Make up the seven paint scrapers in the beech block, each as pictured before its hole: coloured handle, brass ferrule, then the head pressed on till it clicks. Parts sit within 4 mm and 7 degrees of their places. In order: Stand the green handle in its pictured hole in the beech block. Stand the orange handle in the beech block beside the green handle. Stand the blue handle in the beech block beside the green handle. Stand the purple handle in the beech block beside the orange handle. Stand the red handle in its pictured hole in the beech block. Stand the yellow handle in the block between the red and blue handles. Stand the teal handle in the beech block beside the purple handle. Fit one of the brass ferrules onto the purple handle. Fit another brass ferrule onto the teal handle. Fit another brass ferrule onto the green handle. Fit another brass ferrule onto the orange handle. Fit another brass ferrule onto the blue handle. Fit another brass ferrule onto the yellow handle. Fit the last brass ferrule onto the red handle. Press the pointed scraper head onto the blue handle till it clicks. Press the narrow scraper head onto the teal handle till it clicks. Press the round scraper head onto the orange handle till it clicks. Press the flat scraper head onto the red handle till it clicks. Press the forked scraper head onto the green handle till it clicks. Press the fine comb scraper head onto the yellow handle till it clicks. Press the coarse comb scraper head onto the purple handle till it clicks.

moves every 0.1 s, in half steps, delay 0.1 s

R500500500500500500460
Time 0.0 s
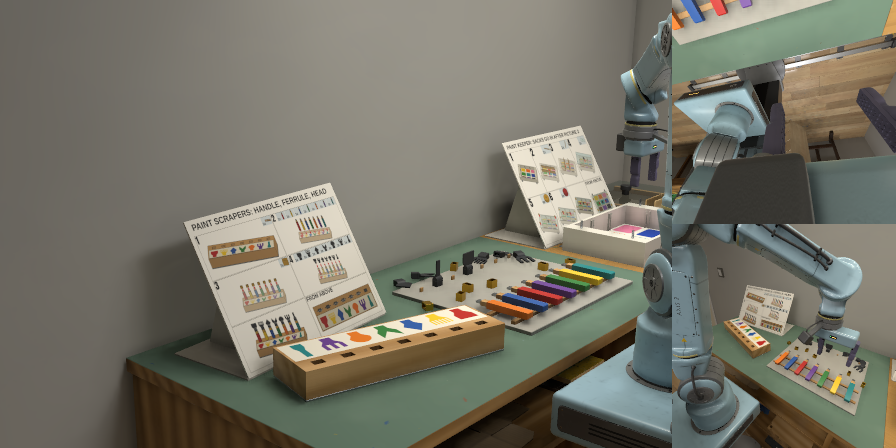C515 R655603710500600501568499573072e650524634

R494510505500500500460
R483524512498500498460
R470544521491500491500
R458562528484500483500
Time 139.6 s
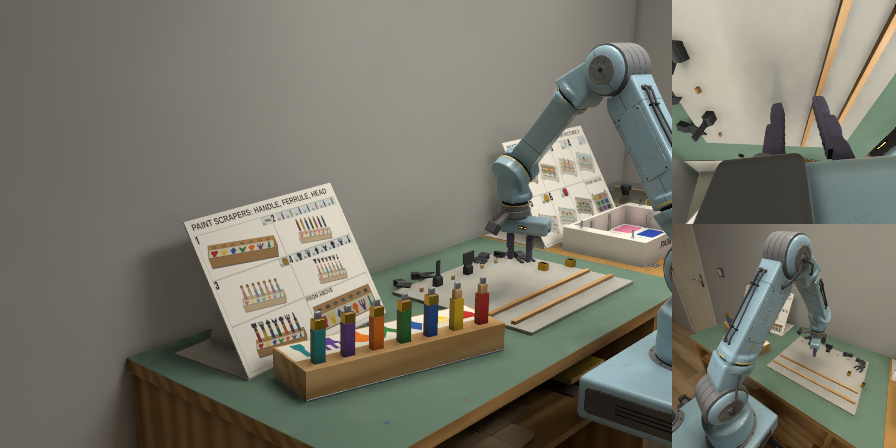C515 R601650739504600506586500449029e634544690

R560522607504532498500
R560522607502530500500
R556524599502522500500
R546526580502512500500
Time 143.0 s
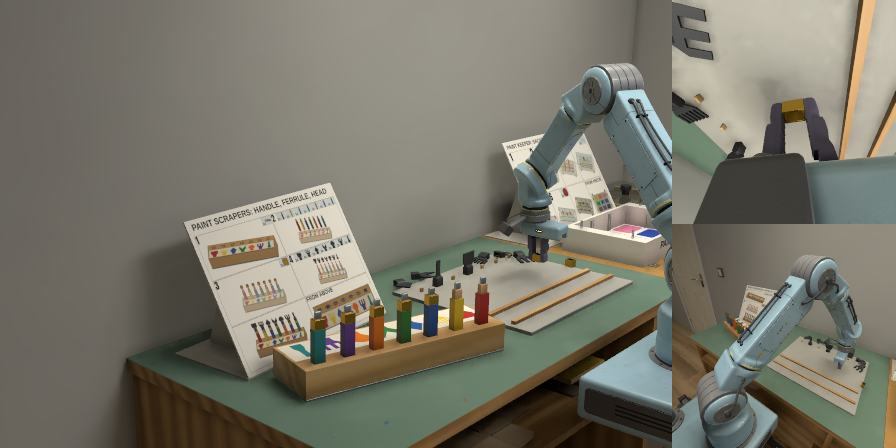C515 R612656755504600507576501435020e636550698

R443470389498462500500e498456438
R443470389498462500500
R443470387498462500500
R443470387498462500500
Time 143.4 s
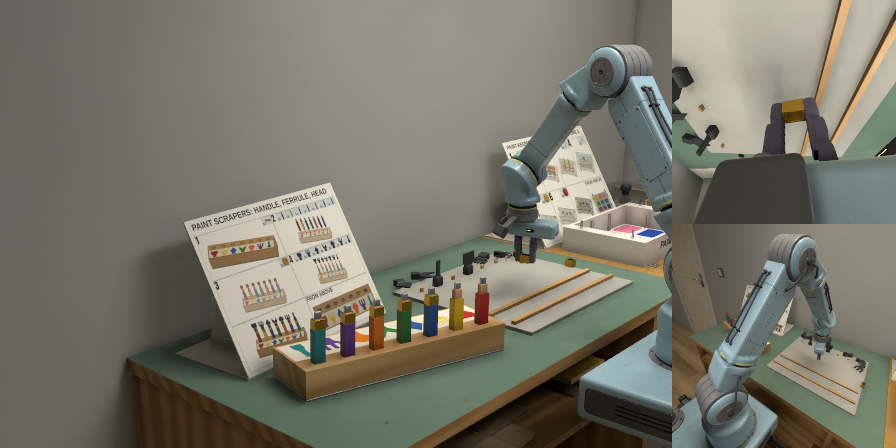C515 R599650731502600507591501460020e635540684

R443470387498462500500
R443472389498462500500
R443472389498462500500
R443470389500460500500
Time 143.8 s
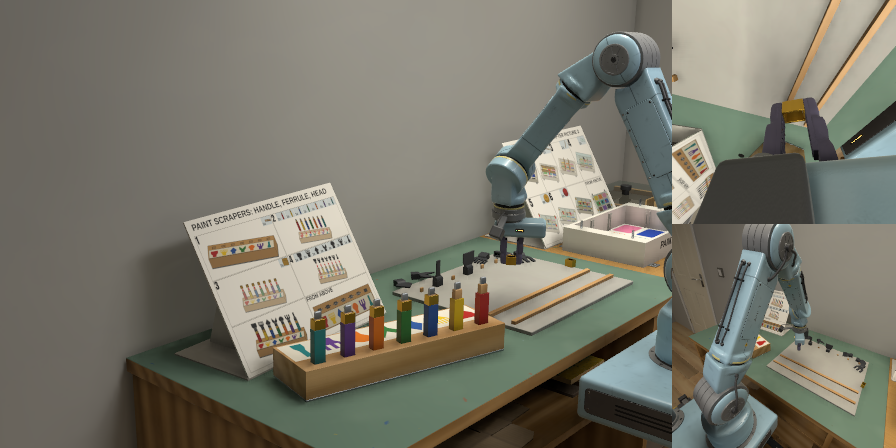C515 R587643706500600507599501488020e634535671

R441470387500460500500
R443472389500462500500
R443472389500462502500
R443470389500462502500e493494469
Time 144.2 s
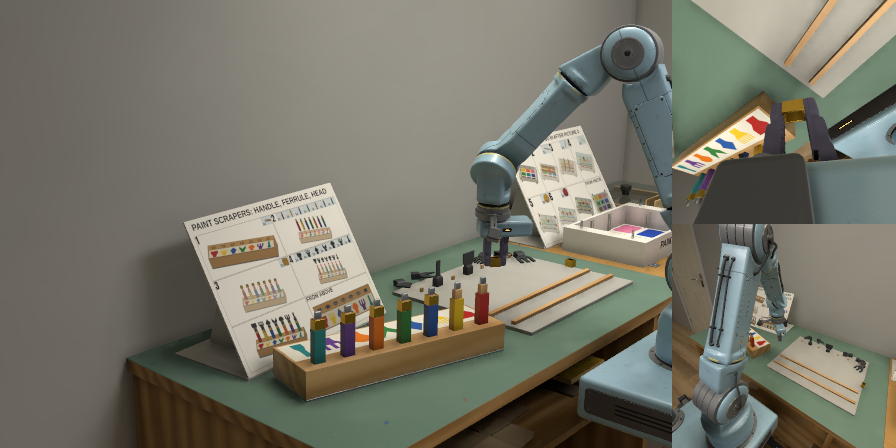C515 R574637682498600507598501517020e632532660

R441470387500462500500e489498473
R441472389500462500500
R443472391500464502500
R448474398500472502500
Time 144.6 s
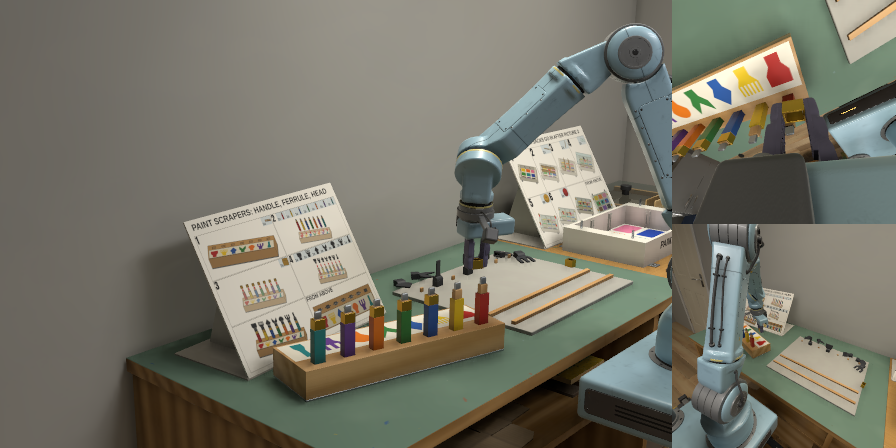C515 R561630657495600507590501545020e629532653

R456480414500484500500
R468494439500492500500
R483510465
R495516486
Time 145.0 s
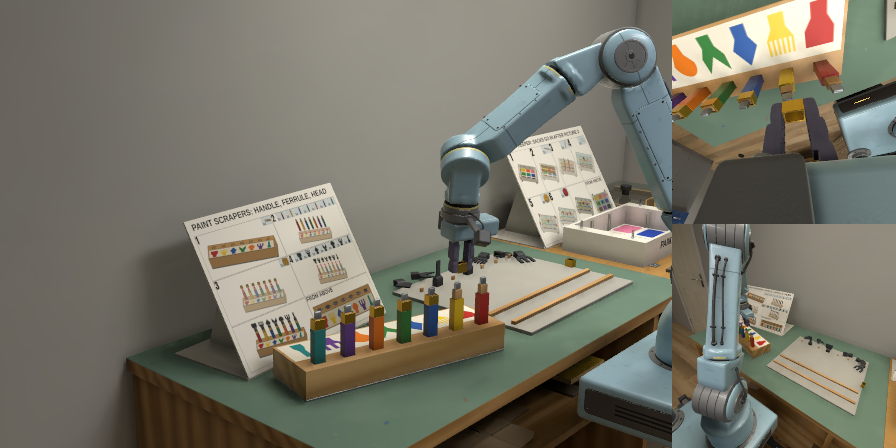C515 R554629643495600507586501552020e623534650

R500512496
R500504500
hold
hold
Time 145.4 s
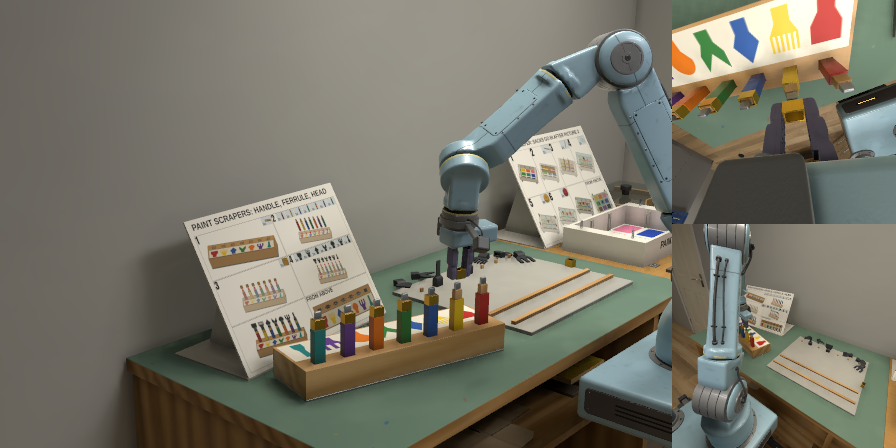C515 R553630643495600507586501552020e622534650

hold
R498506500500500498500
R498514500
R498518500
R500518500498500500500
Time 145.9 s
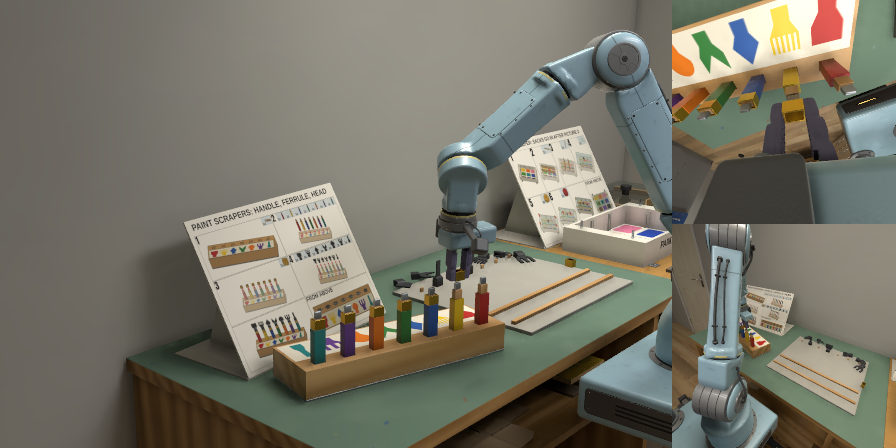C515 R553632643496600507586500552020e621535650

R500524500
R500530500
R500528500
R500522500
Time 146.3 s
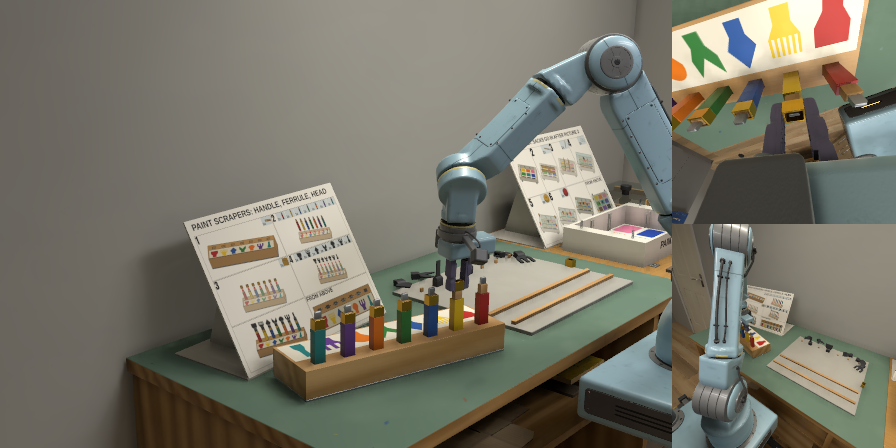C515 R553638643495600506586501552020e617537651

R500512500
R500504500
hold
hold
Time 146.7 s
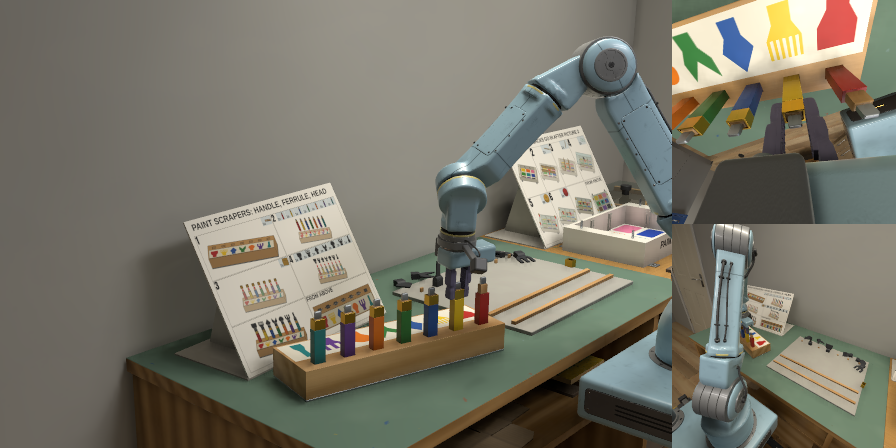C515 R553640643495600506586501552020e616537651

hold
R500502500500500500510
R500502500500500500509
hold
hold
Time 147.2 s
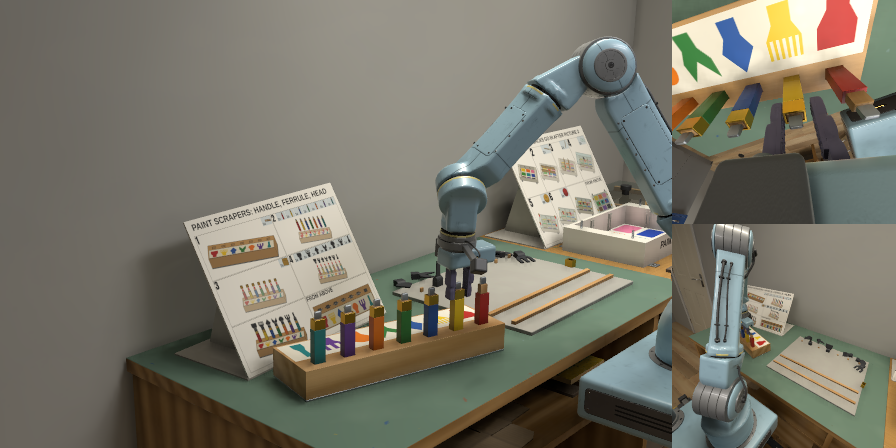C515 R553640643495600506586501552029e616537651

R500494500
R498484496
R498466498
R504446504
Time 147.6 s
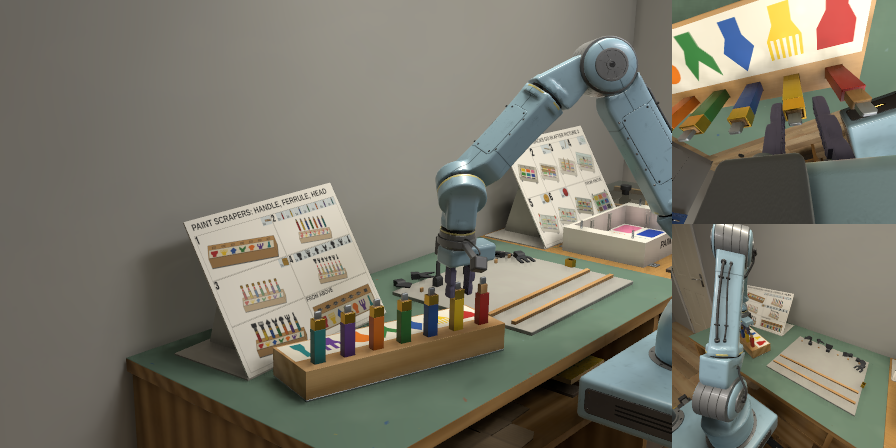C515 R553638642495600506586501552029e618536651

R521450526500498500500
R542478556500492500500
R556506585500480498500
R566518598500468498500
